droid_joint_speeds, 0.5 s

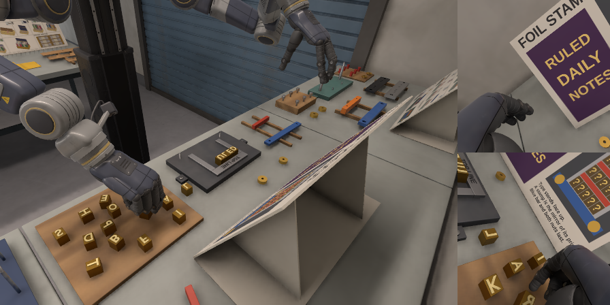R joints 67 95 -124 103 81 -19 9, 466 -257 889, 0 0 -100, 85 53 0, 15, tips 15 26 124, 16 68 125, 6 44 74, -10 40 66, -22 40 59. L joints 40 73 -57 100 48 -97 40, 543 187 1089, 0 0 -100, -100 0 0, 96, tips 15 12 123, 21 -106 124, 4 -106 125, -13 -107 122, -28 -104 102. Torso joints 605. Base. Camera 826 -433 1305, -51 63 -59, 75 66 5

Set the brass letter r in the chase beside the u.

[0.00, -0.04, -0.02, -0.02, -0.06, 0.01, 0.02, 0.88, -0.001, 0.008, 0.000, 0.000, -0.005, 0.000, 0.000, 0.000, 0.000, 0.000, 0.000, 0.000, 0.000, 0.000, 0.000, 0.00, 0.00, 0.00, 0.00, 0.00, 0.00, 0.00, 0.00, 0.000, 0.000, 0.000, 0.000, 0.000, 0.000, 0.000, 0.000, 0.000, 0.000, 0.000, 0.000, 0.000, 0.000, 0.000, 0.000, 0.000, 0.000, 0.000]
